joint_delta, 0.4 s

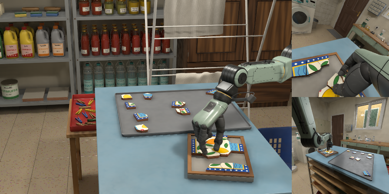R joints -59 12 84 3 -60 7, 351 528 50, -10 7 -99, 58 81 -1, 16, tips 19 31 149, 20 80 151, 8 54 76, -14 52 67. Torso joints 798. Base. Camera 53 1732 758, 38 -84 -39, -91 -41 1

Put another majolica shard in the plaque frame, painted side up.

R501497503500501499485t502518495i503482495m500499501r500499501 B500500500
